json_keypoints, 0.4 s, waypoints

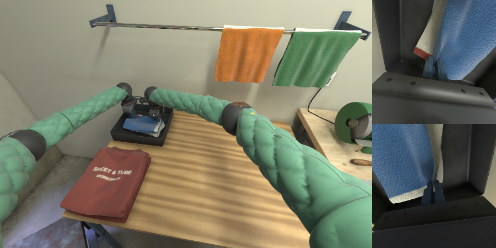R 971 177 841, 18 -3 -98, 97 -14 19, 5. L 1002 340 845, 17 -3 -99, -98 14 -17, 8. Base. Head 0 41. Camera 153 6 1532, 75 0 -67, 0 -100 0
{"right": {"points": [949.0, 181.1, 959.1, 958.8, 179.3, 838.8, 983.5, 175.6, 843.6]}, "left": {"points": [982.1, 343.3, 962.7, 988.6, 342.1, 842.1, 1016.1, 338.2, 846.9]}, "base": [0.0, 0.0, 0.000], "head": [0.002, 0.716]}

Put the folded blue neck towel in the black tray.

{"right": {"points": [946.0, 179.8, 958.6, 958.3, 178.1, 838.4, 984.4, 174.2, 844.2]}, "left": {"points": [999.6, 340.1, 963.3, 1009.2, 338.6, 843.0, 1032.8, 335.3, 847.4]}, "base": [-0.1, 0.0, 0.000], "head": [0.005, 0.717]}
